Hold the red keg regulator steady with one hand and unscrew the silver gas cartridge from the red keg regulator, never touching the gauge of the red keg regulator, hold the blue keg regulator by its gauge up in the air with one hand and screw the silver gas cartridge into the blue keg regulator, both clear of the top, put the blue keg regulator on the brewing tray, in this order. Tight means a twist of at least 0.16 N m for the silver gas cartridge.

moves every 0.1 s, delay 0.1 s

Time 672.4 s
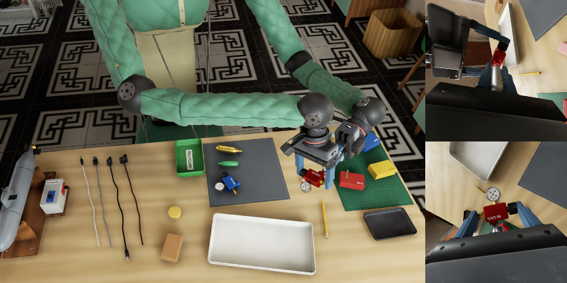C549 R570702387514596474436529571082e444671444 L577697392435531430517595526021e585722547

L499498500536481539500
L499498500536481539500
L499498500536482539500e491503492
L500498501536482539500
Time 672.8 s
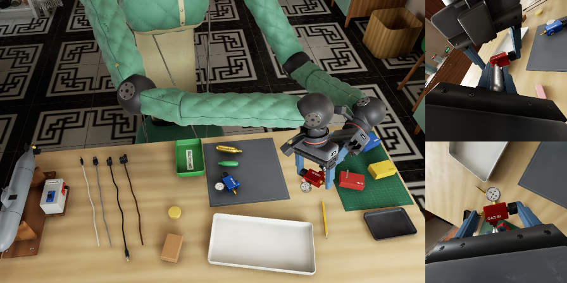C549 R570702387514596475436528571082e444671444 L577697392435530430456560567021e582723546

L500498501536482538500
L500498501536482539500e491502492
L500498502536482540500
L500498502535482539500
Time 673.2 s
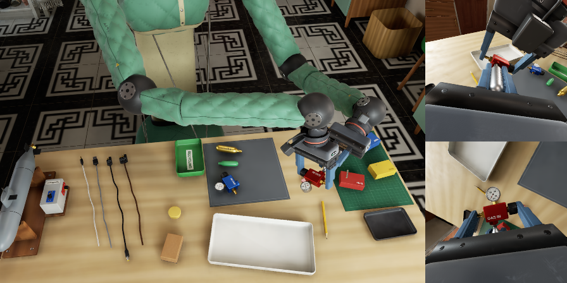C549 R570702387514596475436528572082e444671444 L577697393436530430424487564021e579725545

L501497502534484537500e492502491
L501497502523489524500
L500498502509495510500
hold
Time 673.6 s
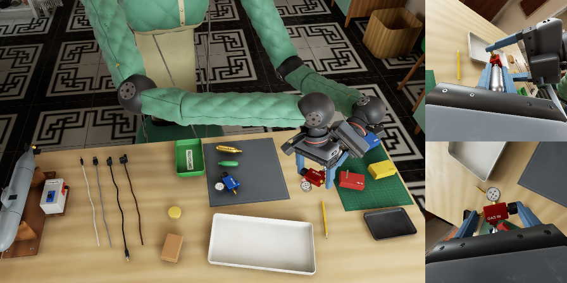C549 R570702387514596475436528572082e445671444 L578697393436530429429442539021e577726544

hold
L499498501500500500500
hold
hold
hold
L499498501500500500500
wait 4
L499498501500500499510
